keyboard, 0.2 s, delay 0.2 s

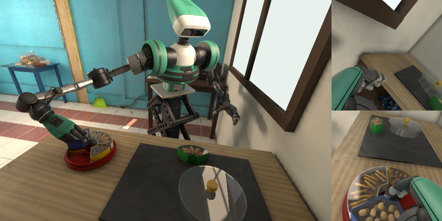R -354 400 532, 21 91 37, 87 0 -49, 55, tips 15 11 124, 23 81 125, 7 82 125, -10 43 56, -22 42 51. L 338 396 745, -67 26 -70, -72 1 69, 96, tips 15 12 123, 21 -106 124, 4 -106 125, -13 -107 122, -28 -104 102. Base. Camera 467, 1 44 90, 100 -3 0

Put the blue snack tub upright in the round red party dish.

R> f7 s1 x15 thumb 1 1 -1 index 1 1 0 middle -1 -1 0
